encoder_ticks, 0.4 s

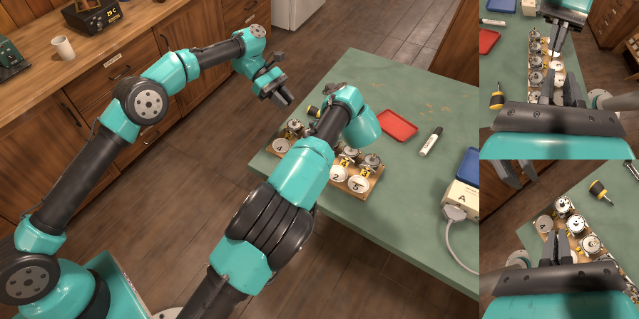R joints -15 61 48 28 57 106, 819 31 1000, 15 73 -67, 97 -25 -5, 4. L joints 1 60 39 48 85 82, 809 143 1032, 0 -92 -39, -100 0 0, 18. Camera 293 -331 1692, 33 50 -80, 75 -65 -9
1881,2742,2599,2372,2702,3254,4,2064,2734,2489,2588,3016,2983,18

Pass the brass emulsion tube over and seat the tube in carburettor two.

1810,2787,2573,2151,2648,3534,0,2102,2747,2413,2510,3079,3005,18
